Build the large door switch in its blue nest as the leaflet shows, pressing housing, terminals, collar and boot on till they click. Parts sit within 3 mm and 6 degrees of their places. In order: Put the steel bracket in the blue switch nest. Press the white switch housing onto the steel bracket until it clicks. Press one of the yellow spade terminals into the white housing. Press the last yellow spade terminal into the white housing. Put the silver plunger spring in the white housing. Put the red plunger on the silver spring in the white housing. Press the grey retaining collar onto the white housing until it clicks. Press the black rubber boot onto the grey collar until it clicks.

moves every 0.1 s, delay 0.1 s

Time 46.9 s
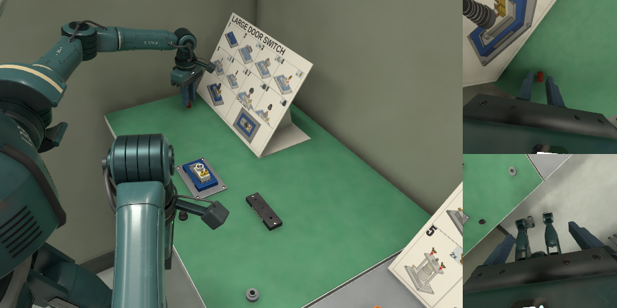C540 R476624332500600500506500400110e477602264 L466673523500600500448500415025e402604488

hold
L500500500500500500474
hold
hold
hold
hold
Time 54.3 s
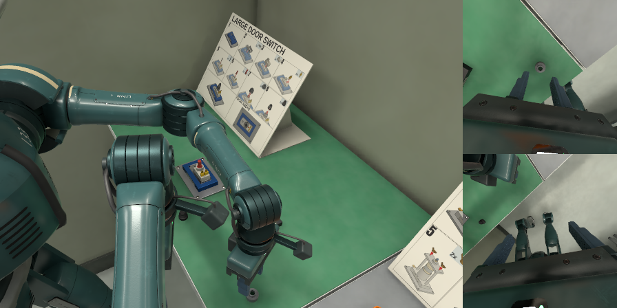C540 R476624332500600500506500400110e477602264 L512668350500600500448500415043e476612416

L501504500
hold
hold
hold
L502510500
L504520500
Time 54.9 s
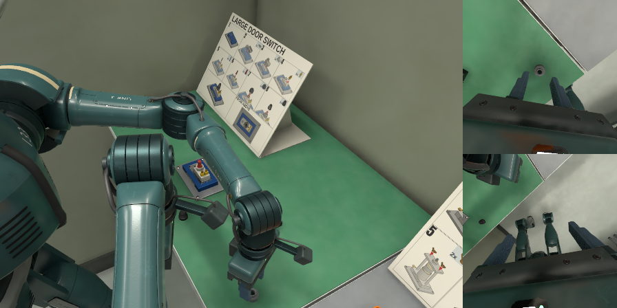C540 R476624332500600500506500400110e477602264 L513670350500600500448500415043e476613416

L503522499
L501517499
L500509499
hold
L500500500
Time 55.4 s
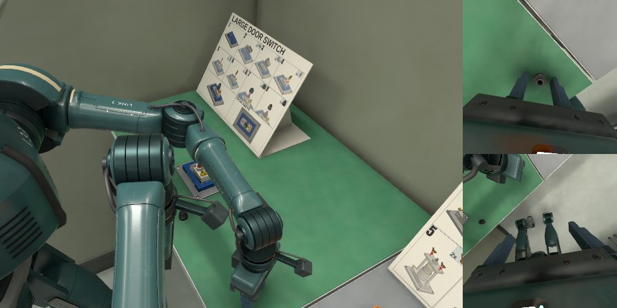C540 R476624332500600500506500400110e477602264 L513678350500600500448500415043e475617415

hold
hold
L500500500500500500470
hold
hold
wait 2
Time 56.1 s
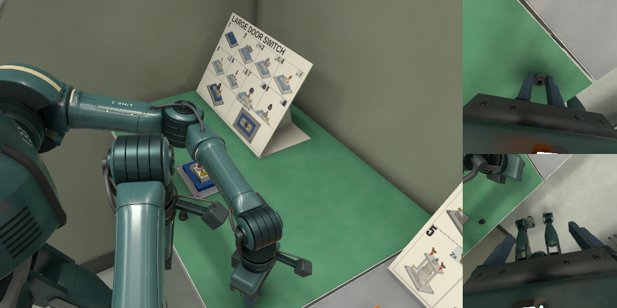C540 R476624332500600500506500400110e477602264 L513678350500600500448500415025e475617415

hold
L500493501
L499481503
L496471510
L492466522
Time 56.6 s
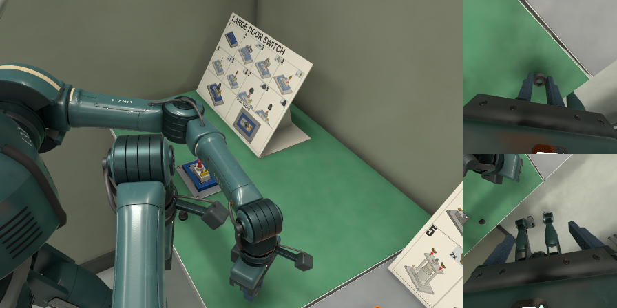C540 R476624331500600500506500400110e477602264 L513670352500600499448500415025e476613418

L488469533
L484476541
L482485545
L481490548
L481494548
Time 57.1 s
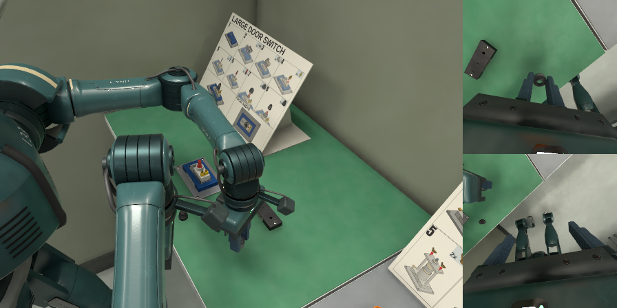C540 R476624332500600500506500400110e477602264 L504658374501600499448500415025e470608441

L481496549
L481498550
L480499551
L480499550
L482500549e464495534
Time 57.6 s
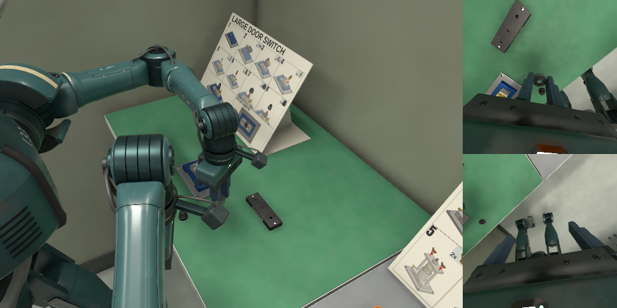C540 R476624332500600500506500400110e477602264 L495657399500600499448500415025e458608461

L483501549
L483503548
L482504547
L482503545
L485504538
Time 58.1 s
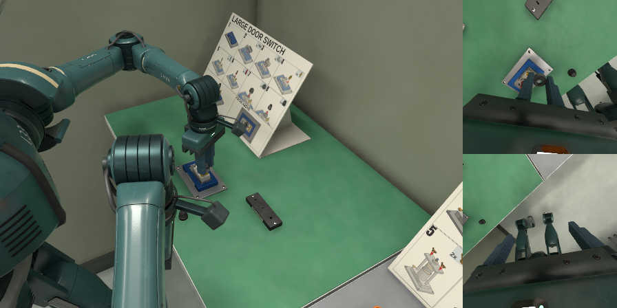C540 R476624332500600500506500400110e477602264 L485658425500600499448499415025e435606479

L490506527
L495506516
L498504506
L500502501
L500501499
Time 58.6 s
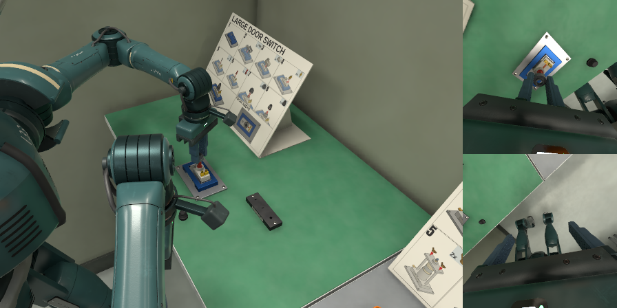C540 R476624332500600500506500400110e477602264 L481660436500600500448500415025e423606484

hold
hold
L500500500
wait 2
L500501500
L501503499
L502504499
L501505500
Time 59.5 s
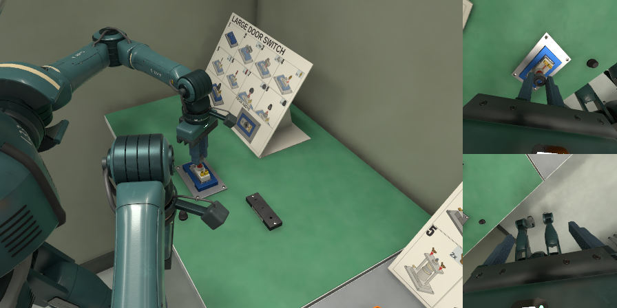C540 R476624332500600500506500400110e477602264 L482661435500600500448500415025e424606484

L500505500
L500505500
L500505500
L500505500
L500505501
